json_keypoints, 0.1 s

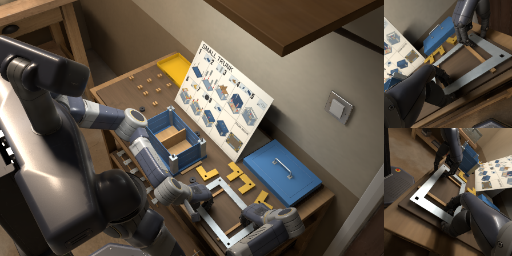R 464 -298 35, 0 0 -100, 1 100 0, 26, tips 15 26 124, 24 67 125, 6 67 125, -10 40 66, -21 39 59. L 370 -142 35, 0 0 -100, -100 1 0, 23, tips 15 -28 125, 24 -66 125, 7 -66 125, -10 -40 66, -22 -39 60. Base. Camera -33 -646 1222, 38 53 -76, 81 -59 0
{"right": {"points": [463.8, -298.5, 154.6, 463.8, -320.8, 34.5, 464.2, -275.0, 34.7], "thumb": [15.3, 26.1, 124.0], "index": [23.5, 66.7, 125.3], "middle": [5.9, 67.0, 125.4], "ring": [-9.8, 40.1, 66.3], "little": [-20.9, 39.3, 59.2]}, "left": {"points": [371.0, -142.5, 155.2, 349.0, -142.0, 35.3, 391.9, -142.4, 35.1], "thumb": [15.0, -28.2, 124.8], "index": [23.9, -66.2, 125.4], "middle": [6.5, -66.2, 125.3], "ring": [-9.7, -40.1, 66.1], "little": [-21.6, -39.2, 59.5]}, "base": [0.0, 0.0, 0.000]}

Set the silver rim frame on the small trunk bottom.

{"right": {"points": [463.7, -298.5, 154.8, 463.7, -317.0, 34.8, 464.0, -279.0, 34.9], "thumb": [15.3, 29.3, 124.0], "index": [23.6, 62.8, 125.3], "middle": [6.0, 61.4, 125.3], "ring": [-9.8, 40.2, 66.5], "little": [-21.3, 39.5, 59.6]}, "left": {"points": [370.9, -142.5, 155.5, 357.1, -142.1, 35.5, 383.6, -142.3, 35.4], "thumb": [15.0, -29.9, 123.9], "index": [23.9, -62.6, 125.5], "middle": [6.5, -62.6, 125.3], "ring": [-9.8, -40.2, 65.4], "little": [-21.1, -39.1, 59.0]}}
